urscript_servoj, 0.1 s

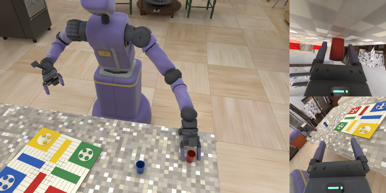R joints -31 39 31 130 -49 33 -65, 345 -212 606, 78 61 -13, 54 -76 -37, 68. L joints 44 46 -6 59 49 -41 -6, 529 446 483, 69 17 -71, -24 97 0, 55. Torso joints 14. Camera 1020 319 1252, -73 -11 -68, -17 99 2
servoj([-0.5376, 0.6766, 0.5389, 2.2656, -0.8562, 0.5702, -1.1416]) # right
rq_move(0) # right
servoj([0.7750, 0.7985, -0.1030, 1.0382, 0.8479, -0.7222, -0.0966]) # left
rq_move(49) # left
set_torso([0.014])

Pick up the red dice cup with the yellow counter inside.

servoj([-0.5369, 0.6767, 0.5381, 2.2649, -0.8564, 0.5702, -1.1419]) # right
servoj([0.7695, 0.7993, -0.1020, 1.0445, 0.8462, -0.7234, -0.0922]) # left
rq_move(67) # left
